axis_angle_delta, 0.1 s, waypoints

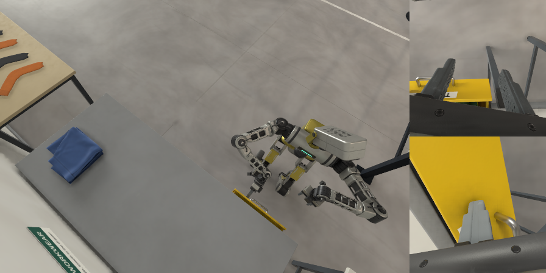R 492 -129 731, 83 -3 -56, -56 10 -83, 0. L 342 138 912, 0 0 -100, 30 95 0, 62. Base. Camera 911 -289 2217, -37 -21 -91, -59 81 6

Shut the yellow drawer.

right position: 1.1 0.0 0.0; rotation: 0.09 -0.72 -0.69 0.1
left position: 0.0 -0.1 -0.1; rotation: 0.18 0.13 0.98 0.2
base: 0.0 0.0 0.0
